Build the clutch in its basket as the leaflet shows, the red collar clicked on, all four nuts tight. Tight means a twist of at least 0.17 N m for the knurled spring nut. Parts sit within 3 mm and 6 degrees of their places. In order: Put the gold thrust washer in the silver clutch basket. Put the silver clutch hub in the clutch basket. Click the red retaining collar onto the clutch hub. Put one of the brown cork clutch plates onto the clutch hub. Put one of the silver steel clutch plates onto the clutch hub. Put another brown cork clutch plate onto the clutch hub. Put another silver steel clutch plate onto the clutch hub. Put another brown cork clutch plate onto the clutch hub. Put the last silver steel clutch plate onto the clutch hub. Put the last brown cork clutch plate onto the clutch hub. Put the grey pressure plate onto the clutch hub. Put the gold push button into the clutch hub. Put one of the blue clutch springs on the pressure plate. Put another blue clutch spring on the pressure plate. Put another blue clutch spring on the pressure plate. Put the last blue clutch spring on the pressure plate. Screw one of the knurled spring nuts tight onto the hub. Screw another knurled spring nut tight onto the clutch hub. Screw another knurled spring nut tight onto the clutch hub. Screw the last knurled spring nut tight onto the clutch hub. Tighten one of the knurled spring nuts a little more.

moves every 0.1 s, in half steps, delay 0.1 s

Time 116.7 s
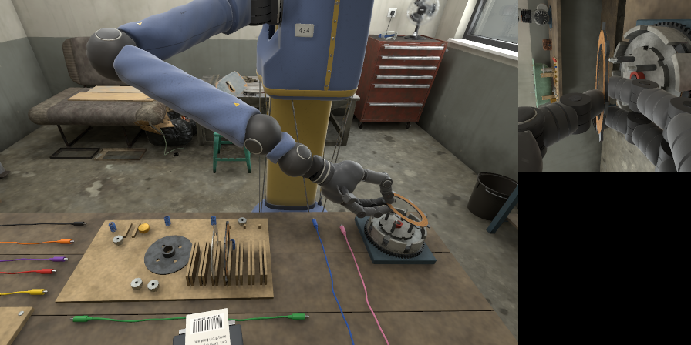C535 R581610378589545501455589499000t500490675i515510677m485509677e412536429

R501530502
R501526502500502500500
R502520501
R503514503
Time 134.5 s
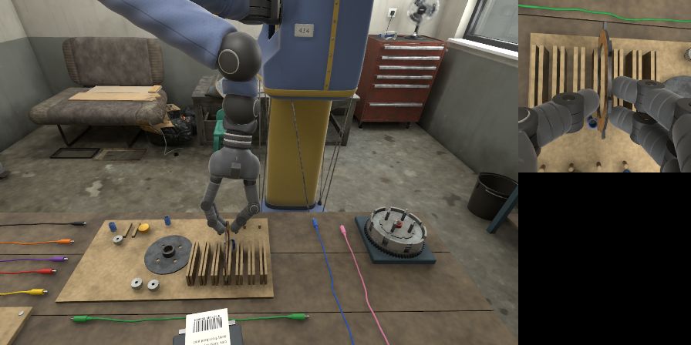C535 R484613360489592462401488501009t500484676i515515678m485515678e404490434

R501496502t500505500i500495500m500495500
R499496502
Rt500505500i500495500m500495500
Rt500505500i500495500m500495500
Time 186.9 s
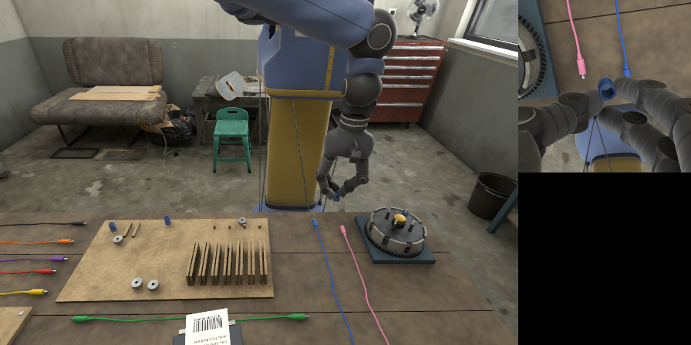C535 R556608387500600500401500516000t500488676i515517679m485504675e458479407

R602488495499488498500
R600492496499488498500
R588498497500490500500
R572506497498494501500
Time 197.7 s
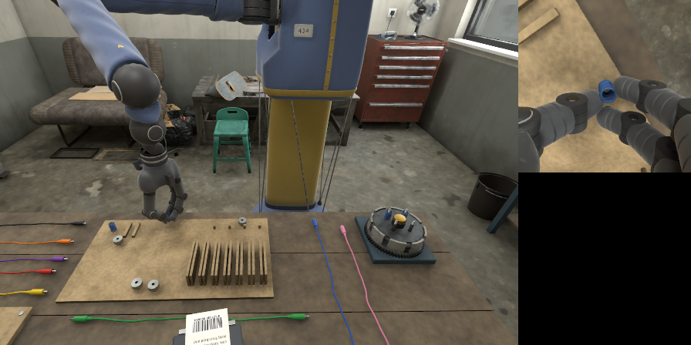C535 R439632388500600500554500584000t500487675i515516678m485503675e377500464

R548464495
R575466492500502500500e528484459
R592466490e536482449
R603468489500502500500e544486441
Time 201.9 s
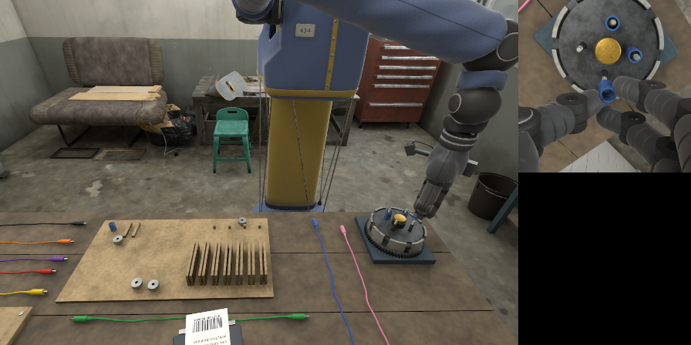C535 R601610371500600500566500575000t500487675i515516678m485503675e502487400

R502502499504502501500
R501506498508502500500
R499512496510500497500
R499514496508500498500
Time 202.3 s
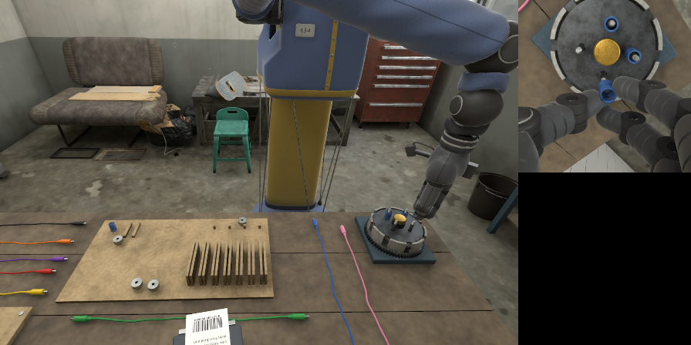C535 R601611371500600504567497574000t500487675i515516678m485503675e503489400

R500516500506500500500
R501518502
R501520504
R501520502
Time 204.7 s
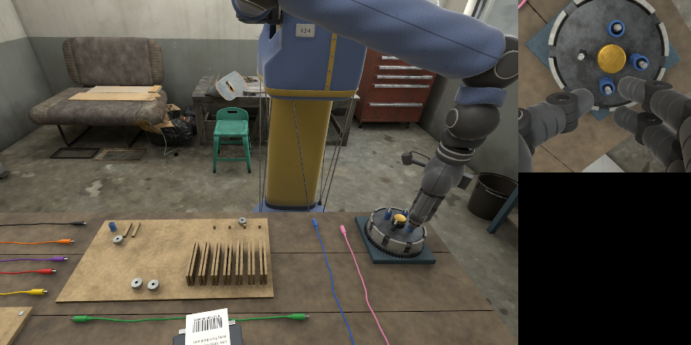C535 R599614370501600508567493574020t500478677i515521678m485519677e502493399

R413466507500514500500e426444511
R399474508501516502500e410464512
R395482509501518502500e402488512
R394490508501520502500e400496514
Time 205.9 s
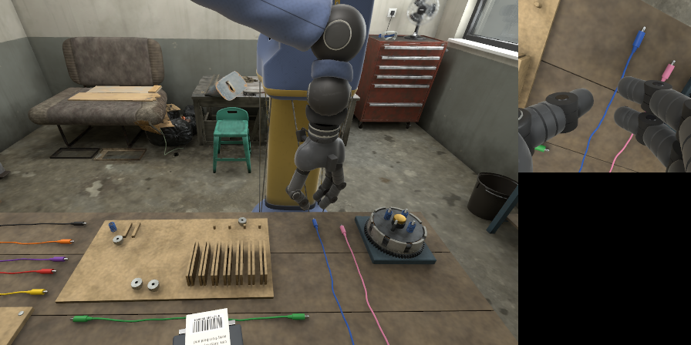C535 R531606374503600506593495535020t500478677i515521678m485520678e440481413

R396504507501526504500e420506542
R399504508499526502500e421506546
R397504509499528502500e418510551
R397504509499528502500e425512551
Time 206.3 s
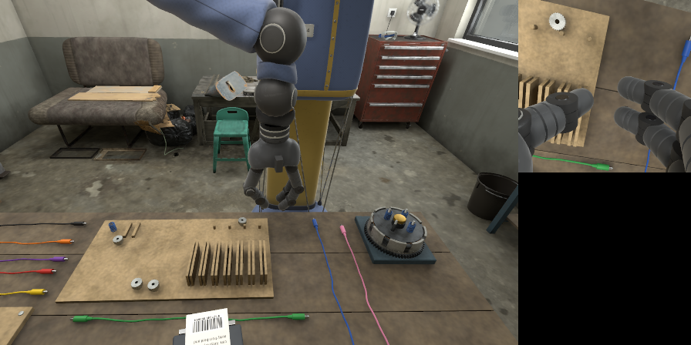C535 R508608375503600505599496516020t500478677i515521678m485520678e421483423

R394504508499526502500e429516552
R397506509499526502500e433514553
R395508509499528502500e438516554
R397506509499526502500e440516555
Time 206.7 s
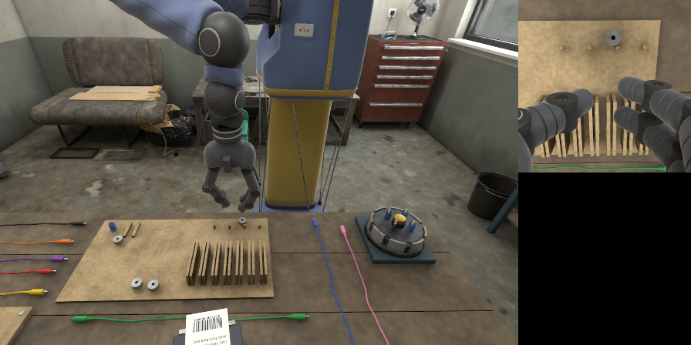C535 R484610376503600504600498494020t500478677i515521678m485520678e404485435

R397508509499526502500e443514557
R397508509499526502500
R399508508499524502500
R397510509499524502500
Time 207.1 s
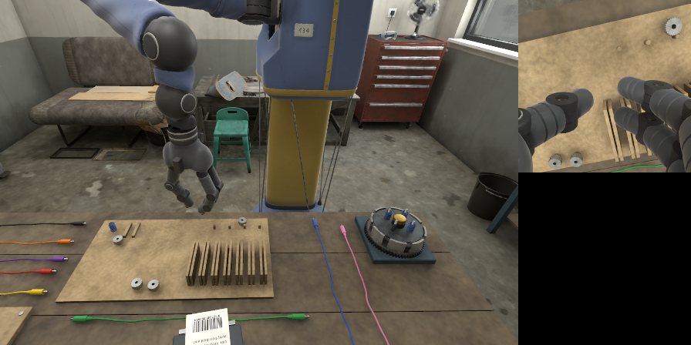C535 R460612377502600502597498474020t500478677i515521678m485520678e390488449

R397512509499524502500e457516555
R397512509499524502500e465510549
R399510508499522504500
R397512509499520504500
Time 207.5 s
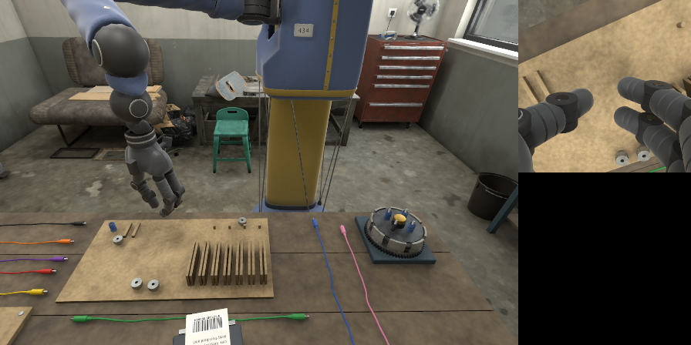C535 R437615379502600502590499457020t500478677i515521678m485520678e380492461

R397514509499520502500
R397516509497520503500e473520545
R401518510497518503500e476522542
R415518508499514502500e482524532
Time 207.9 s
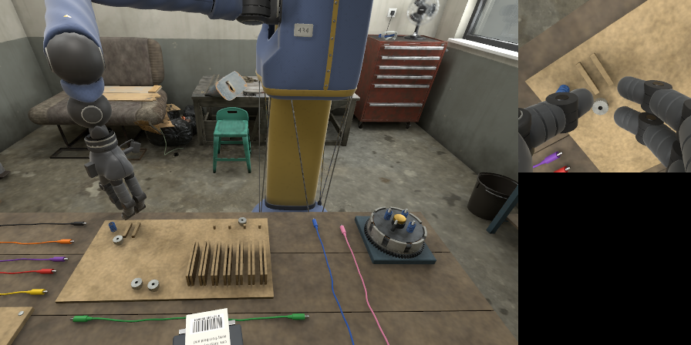C535 R413620380500600500583500444020t500478677i515521678m485520678e373496473

R429518506499510502500
R457518503499506502500
R478520504
R494512502
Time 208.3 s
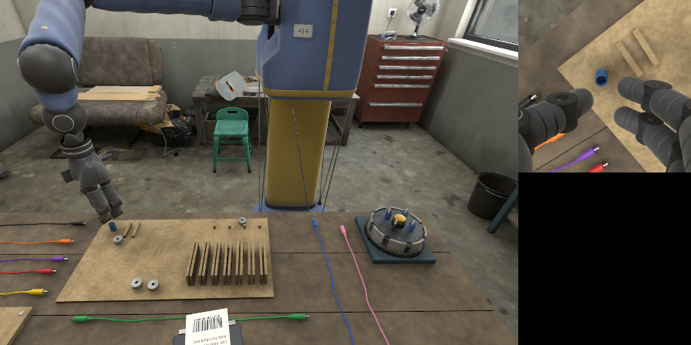C535 R400625381500600500579500438020t500478677i515521678m485520678e369500478

hold
hold
hold
hold
hold
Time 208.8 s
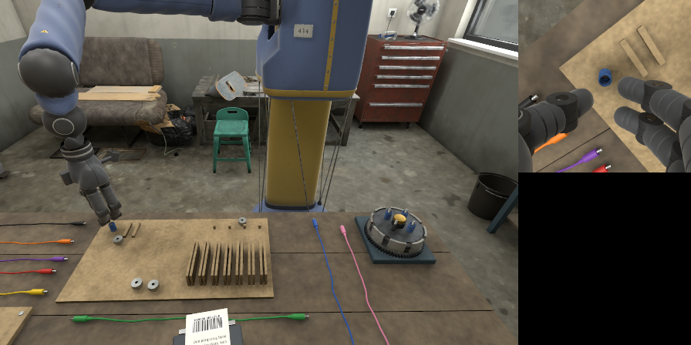C535 R399626381499600500579500438020t500478677i515521678m485520678e369500478

hold
R502494501
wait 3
R502514501t500498500i500501500m500502500
R502532501499500498500
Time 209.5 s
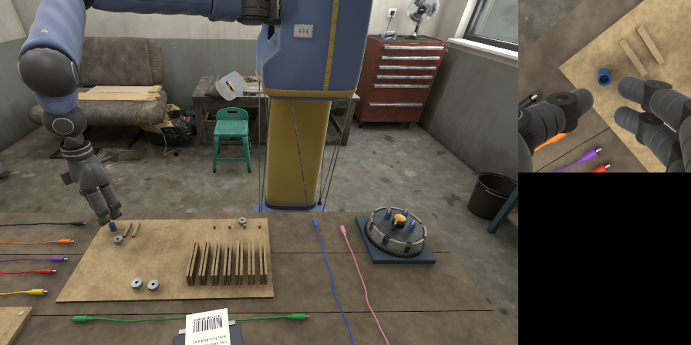C535 R399626381499600500579500438020t500478677i515521678m485520678e369500478

R502534501
R501526502500500500500
R502520501
R502518501
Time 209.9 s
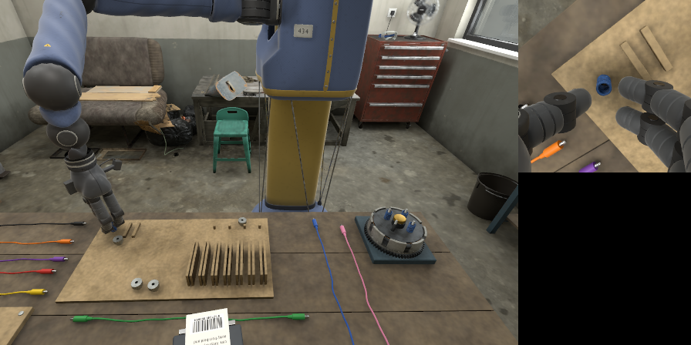C535 R399633380500600500579500438023t500476677i515522678m485522678e370503477

R503510503
hold
hold
hold
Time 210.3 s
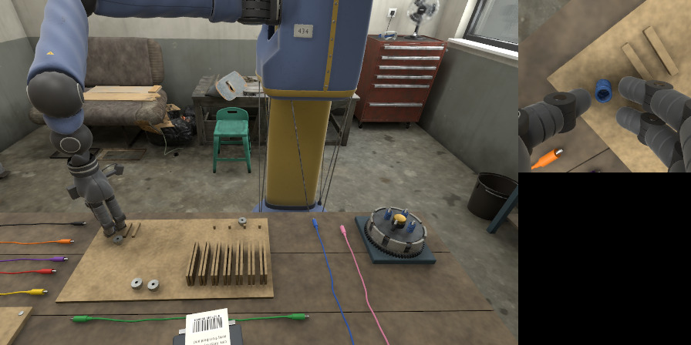C535 R399636381500600500579500438023t500476677i515522678m485522678e370505476

R501498502t500505500i500495500m500496500
hold
R500498500t500505500m500496500
Rt500505500i500495500m500496500
Rt500505500i500495500m500496500
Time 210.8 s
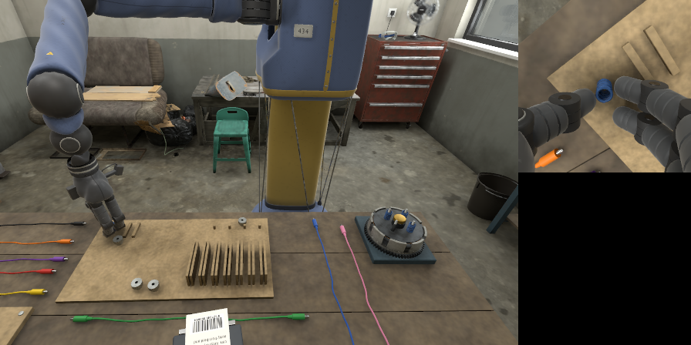C535 R399636380500600500579500438015t500481677i515518678m485519678e370505476

R503496503t500505500i500495500m500496500
Rt500499500i500501500m500496500
Rt500499499i500500499m500496500
Rm500496500
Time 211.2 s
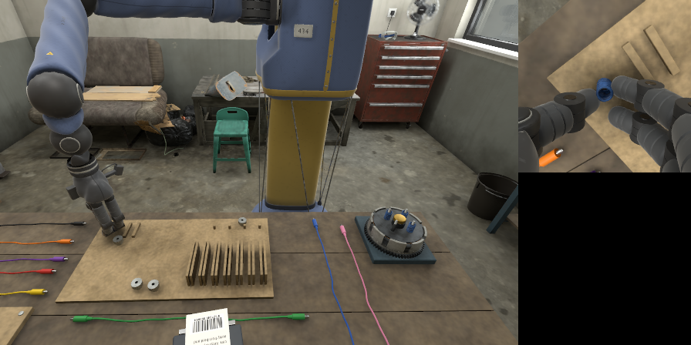C535 R399636381500600500579500438008t500484677i515515679m485514678e370505476

Rm500496501
Rm500496500
Rm500500499
Rt500504499i500497499m500498498
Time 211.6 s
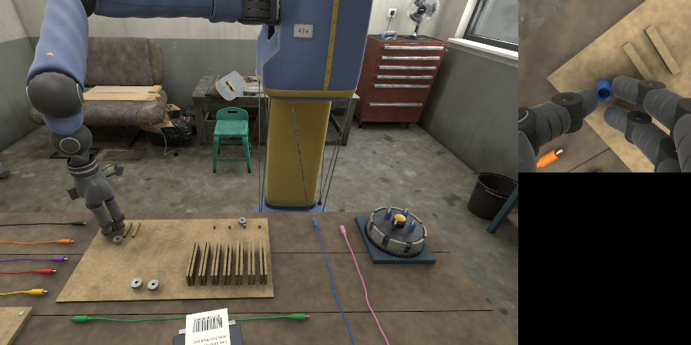C535 R399636381500600500579500438008t500483676i515516678m485510678e370505476

Rt500507497i500494498m500496498
Rt500509497i500493498m500495498
R502494501i500493497
R502484501i500492497m500497499
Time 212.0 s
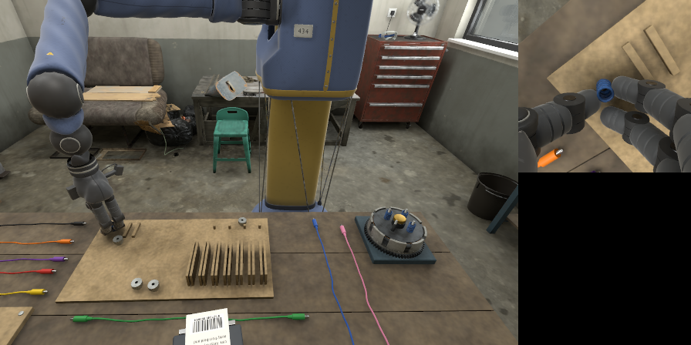C535 R399636381500600500579500439003t500486675i515515678m485506676e370505476

R502472501i500491497e500488500
R511466501i500490497
R523464502
R549466499
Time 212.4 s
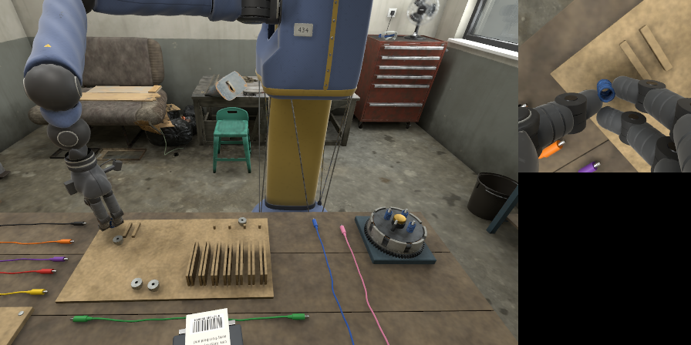C535 R400632380500600500579499439001t500487675i515516678m485503675e370502477

R576466496
R594468496e519486464
R606470494e527482453
R609474496
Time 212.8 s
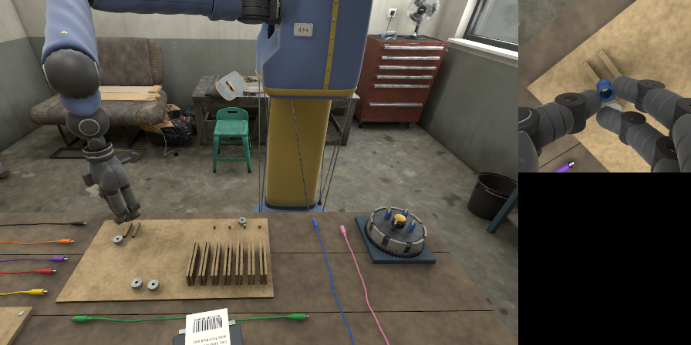C535 R415625380500600499579500438000t500486675i515515678m485503675e372500472

R609476496
R606476494501502498500
R608480494e537492445
R609480496e541488444
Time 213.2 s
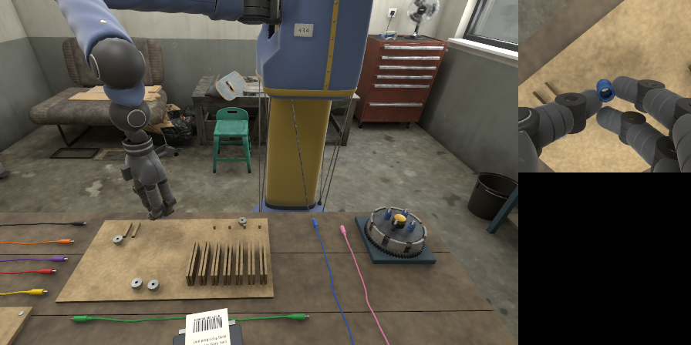C535 R438620378500600500578500438000t500486675i515515678m485503675e379497462

R609480496e545488443
R609480496
R608480494500502500500
R608482494e554494440
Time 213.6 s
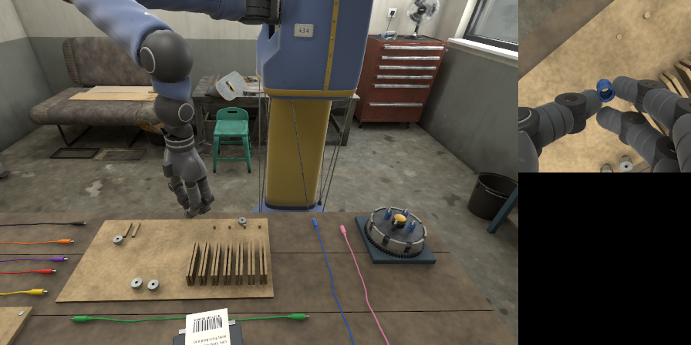C535 R462616377500600500578500438000t500486675i515515678m485503675e389494449

R609484496e557494441
R611482495499500498500e567474441
R609484496e570462444
R611482495499502498500e570476446
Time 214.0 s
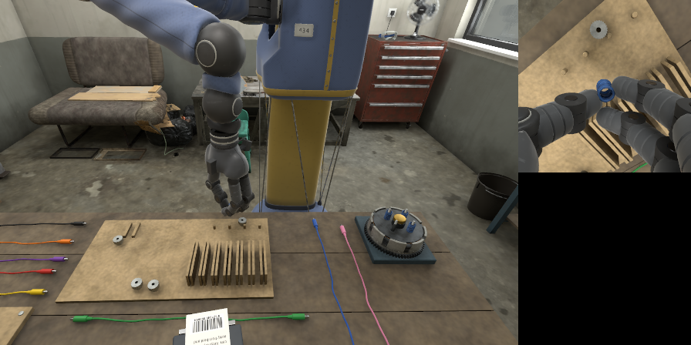C535 R486614376500600500578500437000t500486675i515515678m485503675e403490435

R609484496e569490448
R606486494
R608486494i500489496m500499500
R609486496500502500500e578502452
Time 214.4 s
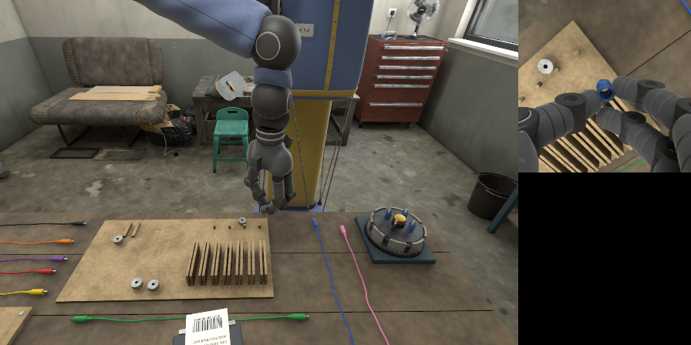C535 R510611375500600500577500436000t500486675i515515678m485503675e421486423

R611486497e581496456
R609488496e584496459
R609488496499500498500e594472465
R609488496e599470467
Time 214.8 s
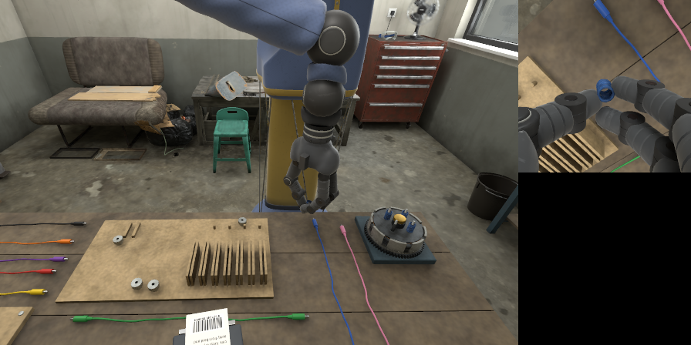C535 R534608374500600500576500435000t500486675i515515678m485503675e440485412

R611488495e596488470
R609492496499502498500e592506471
R607492496e591508476
R607494496
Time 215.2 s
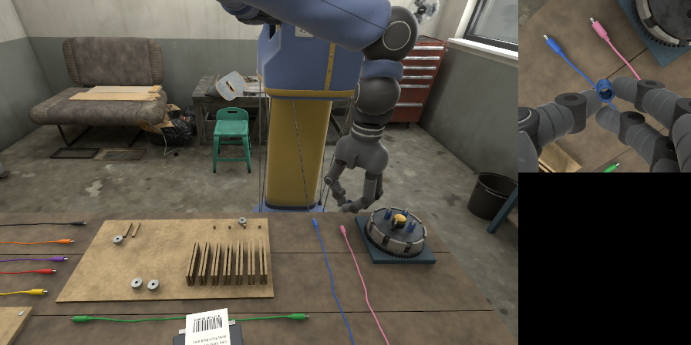C535 R558607372500600500576500435000t500486675i515515678m485503675e463480406

R607496496
R594500496
R578506498
R549514499e548512493
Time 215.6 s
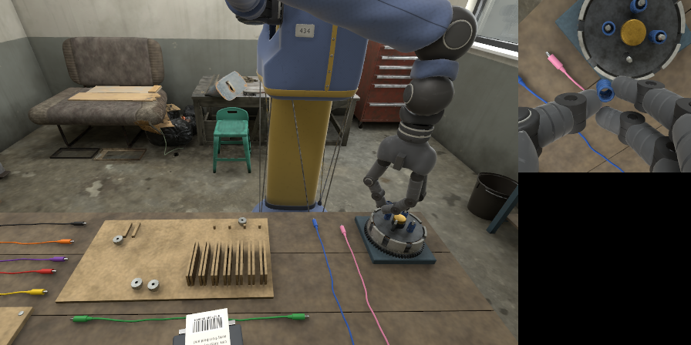C535 R581606371500600501576500435000t500486675i515515678m485503675e483482402

R523520500e528514495
R509512502
hold
hold
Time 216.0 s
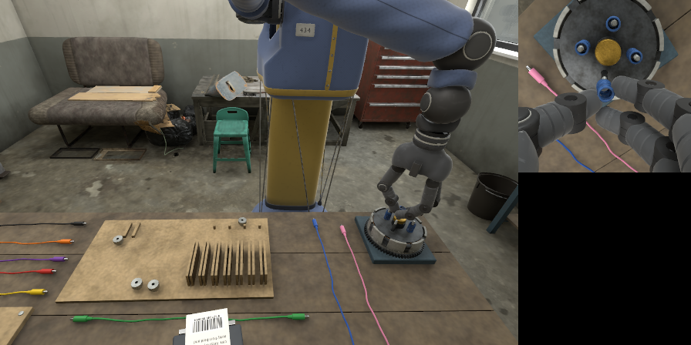C535 R588610371500600500576500435000t500486675i515515678m485503675e490485401

hold
hold
R501502502499502496500
R498506501498502492500
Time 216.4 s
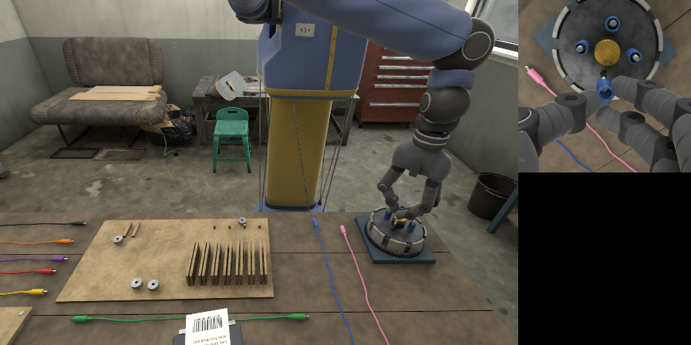C535 R588610371501600500576499435000t500486675i515515678m485503675e490485401

R496510501499500488500
R496514501499500488500
R499518502498500492500
R501520504
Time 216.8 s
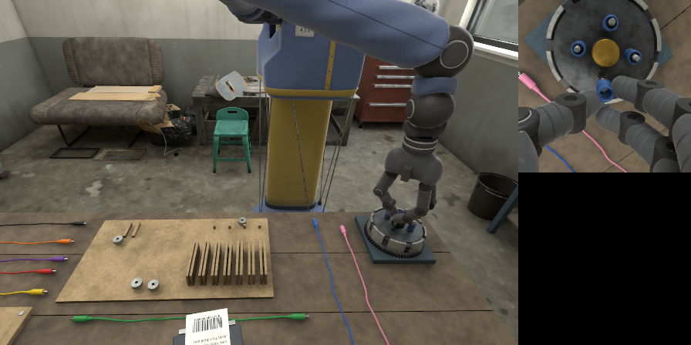C535 R587613371509600499575493434000t500486675i515515678m485503675e482488401

R502520501
R502520501
R501520502
R501520502
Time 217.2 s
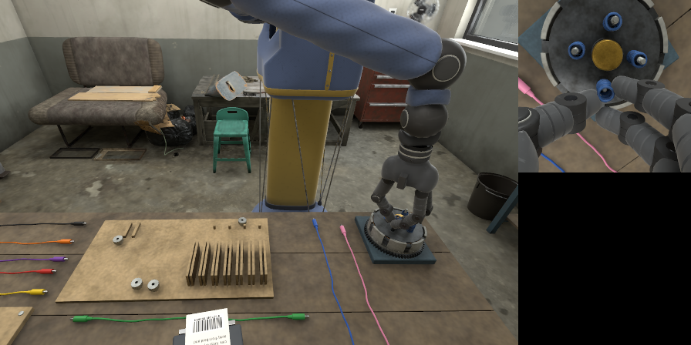C535 R587618371510600499575492434000t500486675i515515678m485503675e481492400

R502518501t500505499i500488495
R502514501
R502508501
Rt500507497m500499500
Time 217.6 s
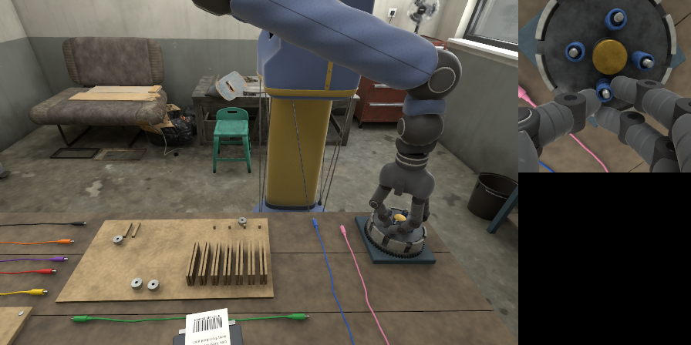C535 R587622370510600499575492434001t500485676i515514678m485502675e481495400

R501498504
hold
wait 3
R501498502
Re506496500
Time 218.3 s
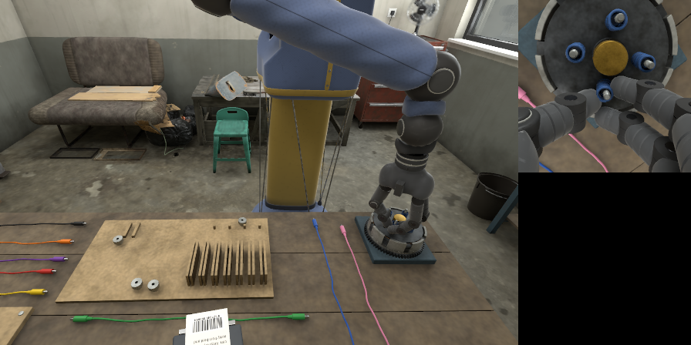C535 R587622371510600499575492434000t500486676i515514678m485502675e481496400

hold
hold
R501498502
Rt500503499i500494498
